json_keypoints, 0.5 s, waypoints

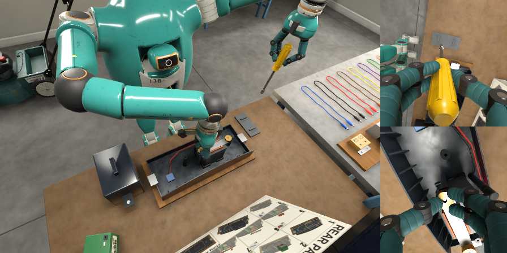R 481 -17 160, -2 1 -100, -94 33 2, 6, tips 0 -10 141, 12 13 145, -12 13 145. L 390 317 364, 0 0 -100, 99 16 0, 13, tips 0 16 145, 12 -12 145, -12 -16 146. Base. Camera 706 -221 742, -47 30 -83, 47 88 6
{"right": {"points": [483.6, -17.4, 280.4, 493.1, -20.8, 160.2, 469.0, -12.4, 160.7], "thumb": [0.0, -9.6, 141.5], "index": [11.5, 12.6, 144.9], "middle": [-11.5, 13.4, 144.8]}, "left": {"points": [390.5, 317.3, 484.3, 406.7, 319.8, 364.2, 373.7, 314.3, 364.3], "thumb": [0.0, 16.2, 145.0], "index": [11.5, -12.3, 144.9], "middle": [-11.5, -16.4, 145.7]}, "base": [0.0, 0.0, 0.000]}

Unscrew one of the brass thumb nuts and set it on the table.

{"right": {"points": [483.6, -14.8, 276.6, 505.7, -15.5, 156.2, 457.0, -15.0, 157.1], "thumb": [0.0, -24.6, 145.5], "index": [11.5, 23.1, 146.9], "middle": [-11.5, 22.9, 146.8]}, "left": {"points": [390.7, 317.8, 484.7, 400.3, 319.1, 364.7, 380.6, 315.9, 364.8], "thumb": [0.0, -1.8, 137.1], "index": [11.5, -1.3, 140.0], "middle": [-11.5, 1.6, 137.7]}, "base": [0.1, 0.0, 0.000]}
